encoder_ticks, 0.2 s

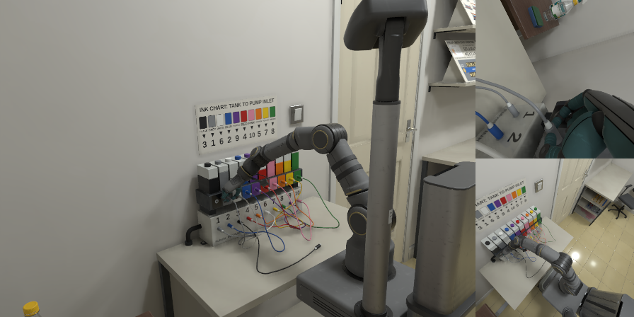R joints 4 30 10 86 43 41 -115, 594 123 179, 43 -6 -90, 14 99 0, 2, tips 14 29 90, 16 48 93, 5 38 52. Torso joints 531. Base. Camera -464 825 696, 79 -56 -26, -59 -81 -5
2093,2393,2159,3032,2541,2513,735,2,14,29,90,16,48,93,5,38,52,531,0,0,2048

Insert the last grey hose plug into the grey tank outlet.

2092,2407,2153,3005,2535,2519,743,0,18,52,75,21,25,72,5,38,52,531,0,0,2048
